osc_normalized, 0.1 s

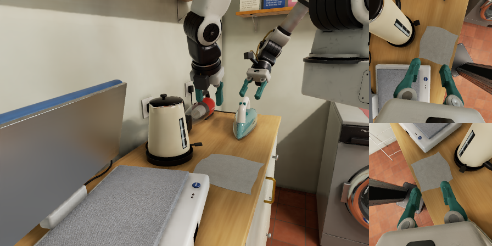R 394 153 232, -31 61 -73, 86 50 5, 40. L 274 363 266, 39 -25 -89, -71 -69 -12, 40. Camera -292 627 409, 90 -30 -32, -33 -94 -5

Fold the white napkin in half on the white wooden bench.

[-0.013, 0.054, -0.120, -0.039, -0.011, 0.047, 0.05, -0.012, -0.015, -0.147, 0.018, 0.055, -0.010, 0.06]
